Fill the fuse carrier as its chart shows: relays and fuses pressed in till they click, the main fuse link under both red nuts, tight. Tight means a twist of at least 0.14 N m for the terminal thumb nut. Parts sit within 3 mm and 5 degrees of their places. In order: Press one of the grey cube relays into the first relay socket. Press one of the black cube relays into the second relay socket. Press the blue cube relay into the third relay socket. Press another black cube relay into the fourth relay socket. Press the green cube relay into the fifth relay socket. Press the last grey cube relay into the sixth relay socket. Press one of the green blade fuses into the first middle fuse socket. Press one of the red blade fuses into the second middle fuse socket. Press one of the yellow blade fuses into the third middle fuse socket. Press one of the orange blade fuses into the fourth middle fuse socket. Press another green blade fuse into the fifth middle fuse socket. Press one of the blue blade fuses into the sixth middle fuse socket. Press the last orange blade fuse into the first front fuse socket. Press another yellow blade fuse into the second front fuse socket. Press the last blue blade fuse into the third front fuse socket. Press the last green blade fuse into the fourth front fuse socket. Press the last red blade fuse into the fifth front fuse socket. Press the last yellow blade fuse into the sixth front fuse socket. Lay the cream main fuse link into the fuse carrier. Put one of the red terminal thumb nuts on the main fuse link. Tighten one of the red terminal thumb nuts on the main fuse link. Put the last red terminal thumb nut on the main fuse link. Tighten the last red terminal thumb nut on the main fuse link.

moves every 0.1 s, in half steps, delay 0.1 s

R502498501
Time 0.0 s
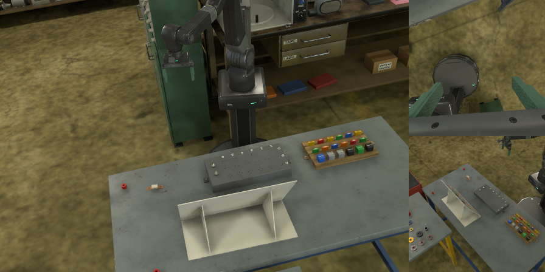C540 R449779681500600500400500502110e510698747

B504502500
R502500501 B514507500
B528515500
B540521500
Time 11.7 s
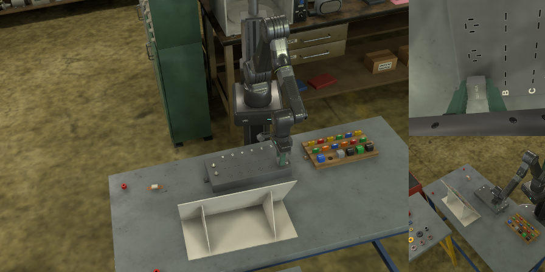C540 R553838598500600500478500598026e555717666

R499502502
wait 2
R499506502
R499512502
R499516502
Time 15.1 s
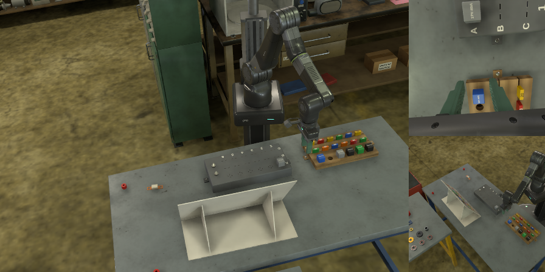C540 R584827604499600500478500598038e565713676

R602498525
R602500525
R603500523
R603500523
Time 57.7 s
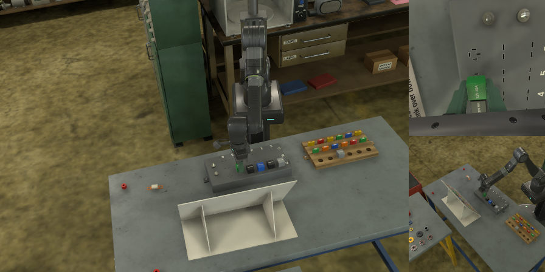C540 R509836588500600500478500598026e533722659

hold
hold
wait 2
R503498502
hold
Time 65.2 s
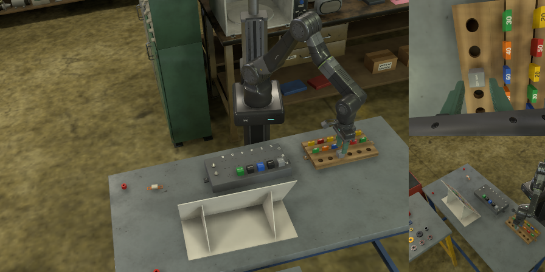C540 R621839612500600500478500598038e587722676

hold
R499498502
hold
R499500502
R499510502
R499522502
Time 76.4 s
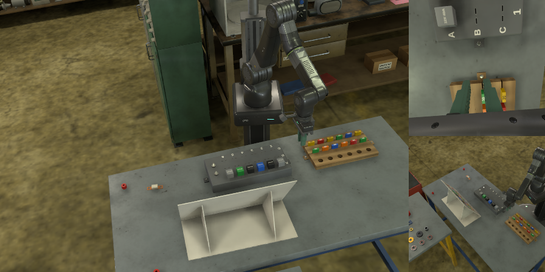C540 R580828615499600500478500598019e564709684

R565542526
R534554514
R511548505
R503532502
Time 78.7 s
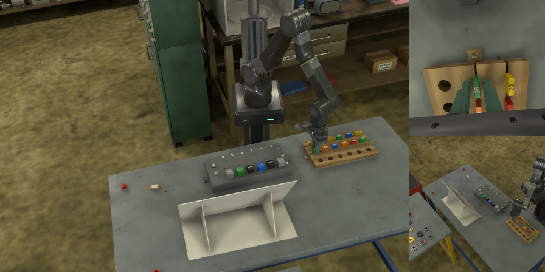C540 R595848621500600500478500598019e577717676

hold
R499498502498500499480
hold
hold
hold
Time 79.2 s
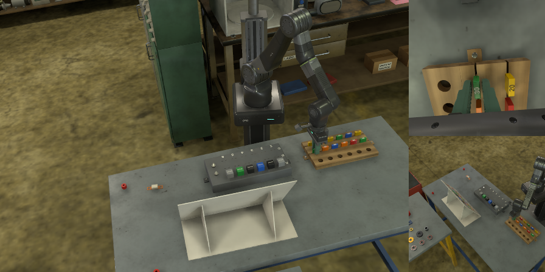C540 R595848621500600500478500598008e577717676

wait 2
R499480502
R497460500
R496436502
R490422500
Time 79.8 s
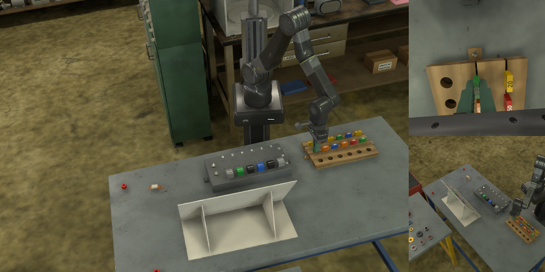C540 R595845620500600499478501598007e575715678

R466426496
R439442489
R417466483
R406484481
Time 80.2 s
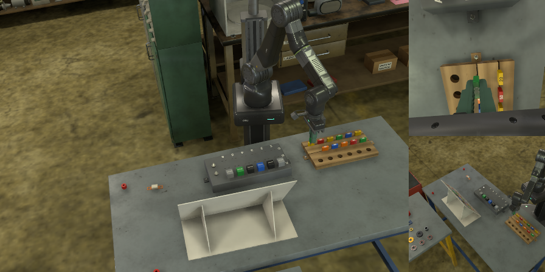C540 R591831620500600499478501598007e567709685

R403496481
R403500481
R404504480
R409508480
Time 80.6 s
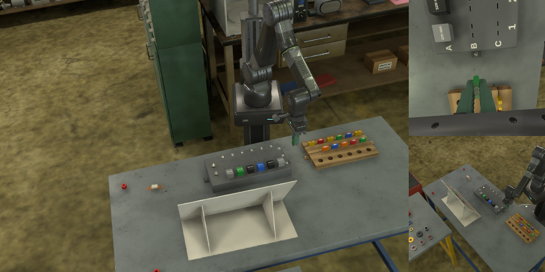C540 R569828615501600500478500598007e558707684

R423522485
R442534489
R467536494
R488528499
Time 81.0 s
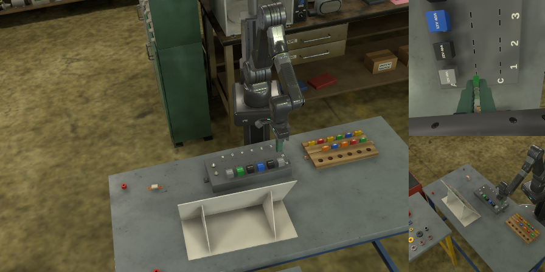C540 R552832611500600500478500598007e553709678

R500514503
hold
R500500503
hold
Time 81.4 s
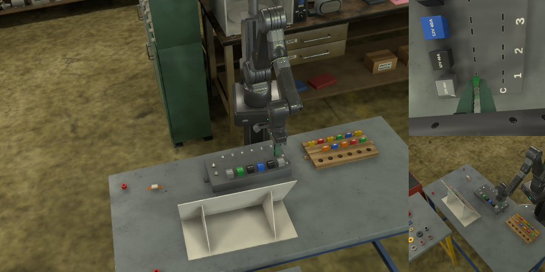C540 R551836610500600500478500598007e553711675

hold
R499498502
R499500502
R499502502
R500506500
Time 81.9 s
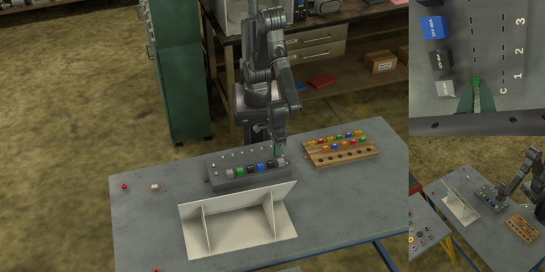C540 R551836610500600500478500598007e553711675

R500506500
R500506503
R499506504
R499508504
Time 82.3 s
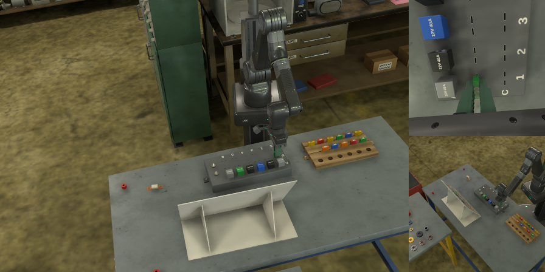C540 R551838610500600499478501598007e553712674

hold
hold
hold
R499506502
R499512502
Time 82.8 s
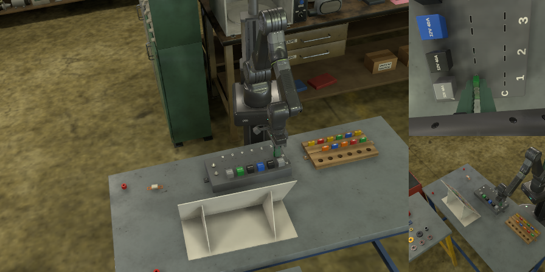C540 R551839610500600500478500598007e553712674

R499516502
R499516502
R499516502
R499516502
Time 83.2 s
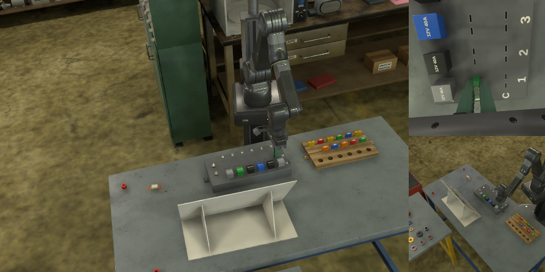C540 R551841610500600499478501598007e553713672

hold
R499510502
R499504502
R499496502
hold
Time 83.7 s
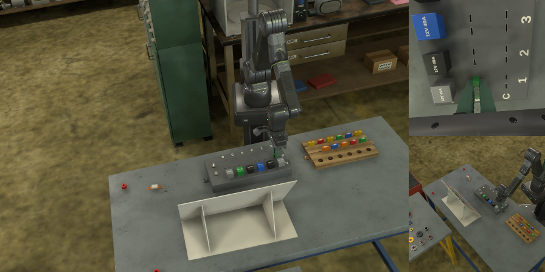C540 R551841610500600499478501598007e553713672

R499494502500500500500
hold
hold
R499494502500500500514
R499494502500500500512
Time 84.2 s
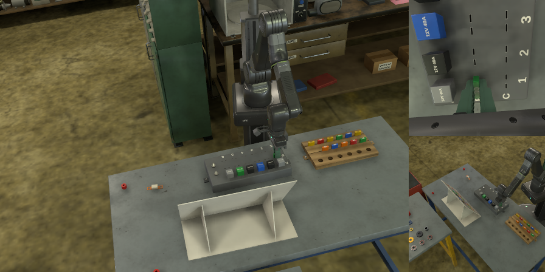C540 R551841610500600500478500598007e553713672

hold
hold
hold
hold
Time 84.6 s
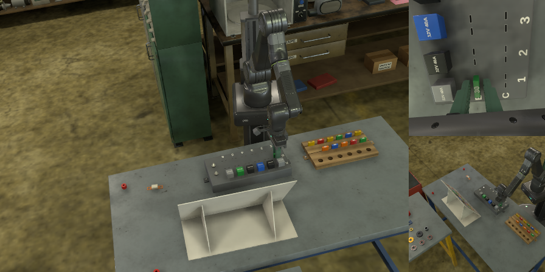C540 R551840610500600500478500598019e553713672

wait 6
R500500503
hold
hold
hold
R500478503
R504454505
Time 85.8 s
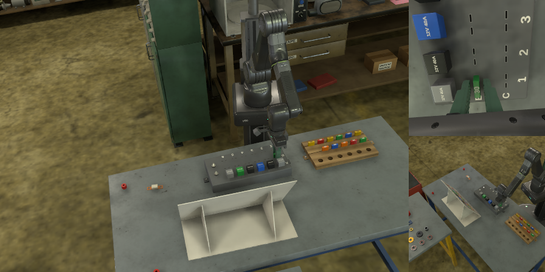C540 R551841610500600500478500598019e553713672

R526440516
R550442526
R577460537
R593482545
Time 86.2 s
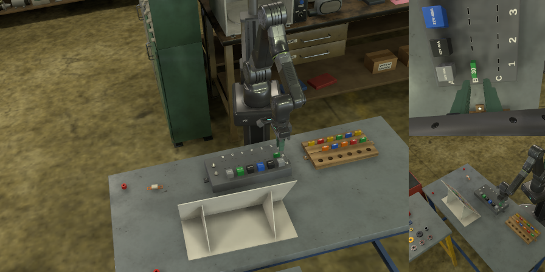C540 R555831612500600500478500598019e554708681

R602496550
R602498550
R602500550
R602502550
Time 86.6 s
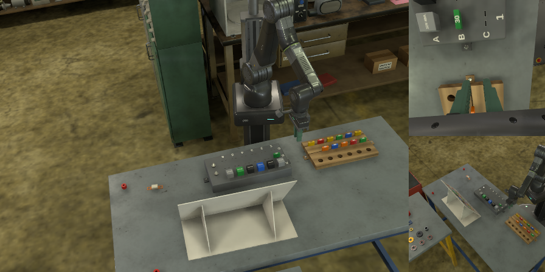C540 R575827622499600500478500598019e561706689

R600510548
R593522545
R565542533
R536556518
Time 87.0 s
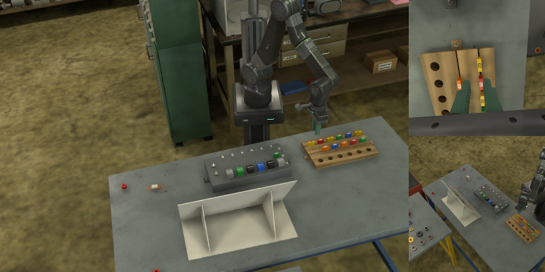C540 R599830633499600500478500598019e570706693

R513550506
R500532503
R496514502
hold
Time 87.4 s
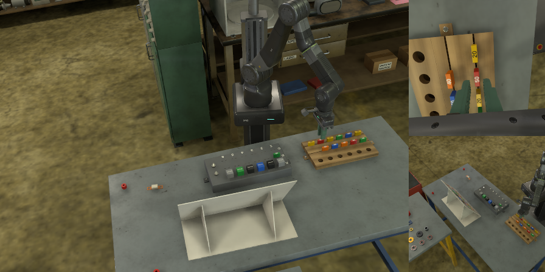C540 R604840635499600500478500598019e577710689

R499500502
hold
R499500502
R497510500
R497520500
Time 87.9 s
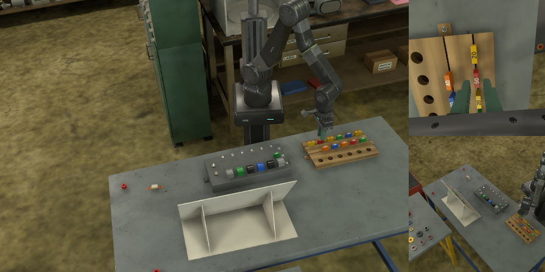C540 R604841635500600500478500598019e577711689

R497524500
R499522502
R499520502
R499516502
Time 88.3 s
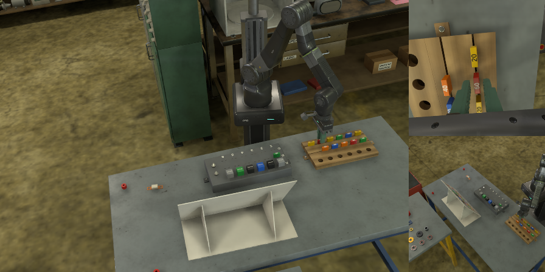C540 R604845635500600500478500598019e580713686

R499508502
hold
R497500500
R497500500500500500480
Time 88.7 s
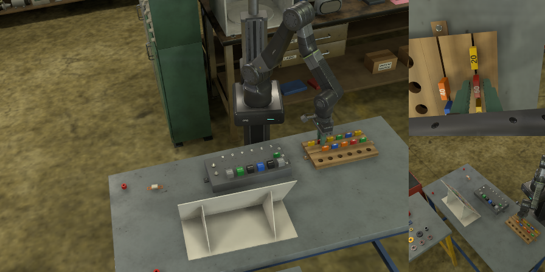C540 R604848635500600500478500598019e581714685

hold
hold
hold
hold
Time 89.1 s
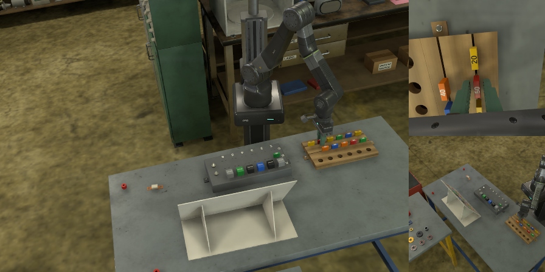C540 R604848635500600500478500598019e581714684

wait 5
R496498502
hold
hold
hold
R499480502
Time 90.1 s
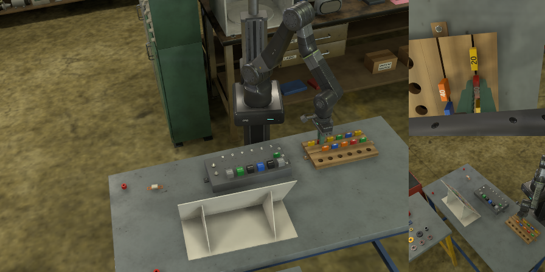C540 R604848635500600500478500598007e581714685

R497460500
R497436500
R491422499
R466424489
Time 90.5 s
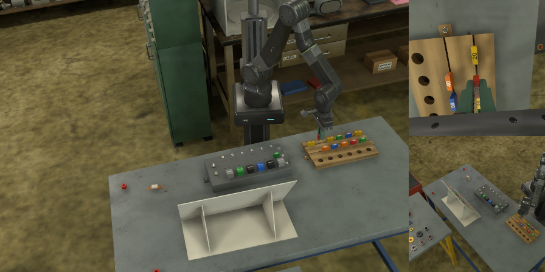C540 R603840635500600500478500598007e577710689

R438442476
R418466467
R409486463
R405496461
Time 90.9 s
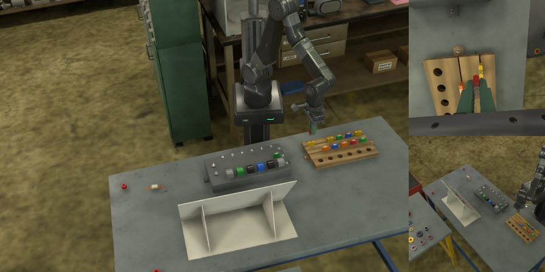C540 R590828630500600500478500598007e567705693

R405498461
R404500462
R404500462
R405500461
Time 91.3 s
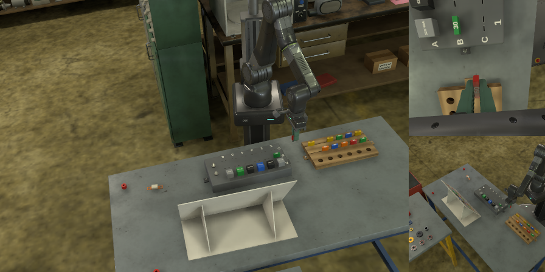C540 R570828621500600500478500598007e559705688

R405500461
R407502462
R410508464
R425524472
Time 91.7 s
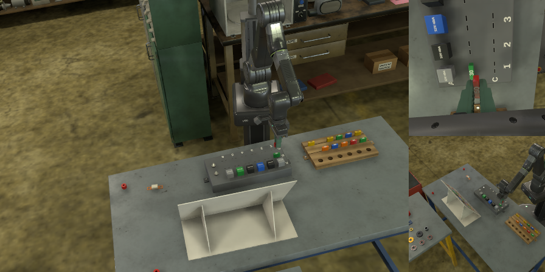C540 R550828612500600500478500598007e552707682

R444536478
R471536489
R490528498
R499514502
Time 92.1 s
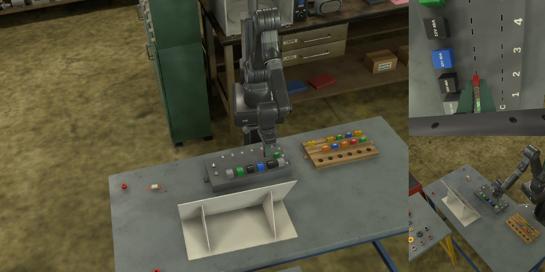C540 R540835608500600501478499598007e548711674

hold
hold
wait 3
R503500502
hold
